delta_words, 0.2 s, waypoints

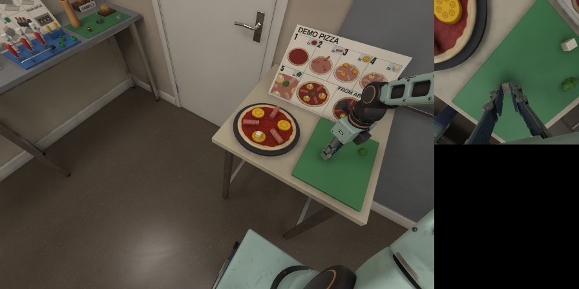R 414 627 379, -1 100 0, 92 1 39, 18. Base. Camera 673, 0 83 55, 100 0 0

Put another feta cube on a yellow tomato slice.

R up 21 tipaway 0 close 3
